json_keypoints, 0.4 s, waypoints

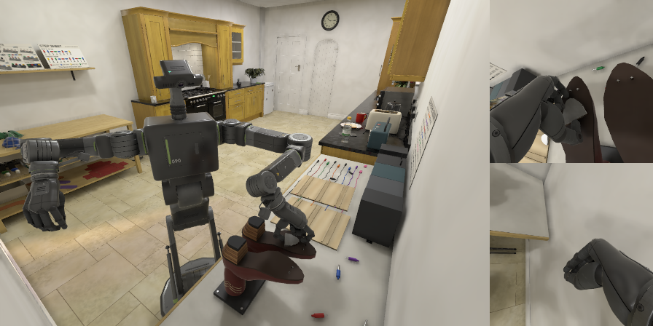R 297 -397 326, 0 0 -100, 100 1 0, 0, tips 15 41 124, 21 51 126, 4 50 125, -12 51 122, -27 53 110. L 520 258 236, 1 1 -100, -50 -86 -1, 31, tips 16 -15 108, 16 -79 109, 6 -44 74, -10 -40 66, -22 -39 60. Base. Camera 971 -72 778, -84 31 -44, 35 94 0
{"right": {"points": [296.2, -397.5, 446.5, 286.6, -397.3, 326.5, 306.6, -397.2, 326.5], "thumb": [15.0, 40.8, 124.2], "index": [21.4, 50.9, 125.6], "middle": [4.3, 49.8, 124.8], "ring": [-12.3, 51.3, 121.8], "little": [-27.2, 52.6, 109.6]}, "left": {"points": [519.5, 257.1, 355.7, 507.3, 236.1, 235.4, 533.2, 280.5, 236.0], "thumb": [15.7, -15.0, 108.4], "index": [15.5, -79.2, 109.1], "middle": [6.2, -43.6, 74.3], "ring": [-9.7, -40.4, 65.7], "little": [-21.5, -39.2, 59.6]}, "base": [0.0, 0.0, 0.000]}

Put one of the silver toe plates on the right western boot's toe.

{"right": {"points": [295.8, -397.7, 446.6, 285.9, -397.5, 326.6, 306.3, -397.3, 326.6], "thumb": [15.8, 44.3, 123.2], "index": [20.8, 47.0, 123.8], "middle": [4.3, 48.5, 124.5], "ring": [-12.2, 51.8, 121.8], "little": [-27.1, 52.6, 109.6]}, "left": {"points": [519.9, 257.5, 352.0, 507.0, 235.6, 232.0, 533.2, 279.9, 232.1], "thumb": [15.7, -15.5, 107.9], "index": [15.6, -78.5, 109.2], "middle": [6.3, -43.7, 74.4], "ring": [-9.7, -40.5, 65.3], "little": [-21.2, -39.4, 59.2]}, "base": [0.1, -0.1, 0.000]}
